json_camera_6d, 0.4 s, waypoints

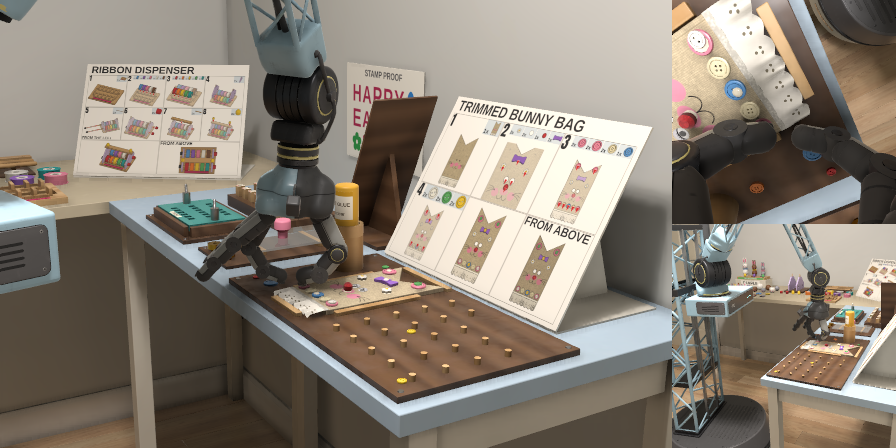R -66 84 1280, -6 96 26, -100 -7 3, 12, tips 0 -19 157, 30 125 157, 0 17 160, -30 125 157. Base. Camera 426, 0 -97 -26
{"arm": {"position": [-0.066, 0.084, 1.280], "rotation": [-0.049, 0.258, -0.965, -0.997, -0.073, 0.031], "gripper": 0.012, "thumb": [0.000, -0.019, 0.157], "index": [0.030, 0.125, 0.157], "middle": [0.000, 0.017, 0.160], "ring": [-0.030, 0.125, 0.157]}, "base": [0.000, 0.000, 0.000]}

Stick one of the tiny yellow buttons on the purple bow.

{"arm": {"position": [-0.061, 0.073, 1.265], "rotation": [-0.092, 0.257, -0.962, -0.994, -0.085, 0.072], "gripper": 0.013, "thumb": [0.000, -0.019, 0.158], "index": [0.030, 0.125, 0.156], "middle": [0.000, 0.017, 0.160], "ring": [-0.030, 0.126, 0.157]}, "base": [0.000, 0.000, 0.000]}
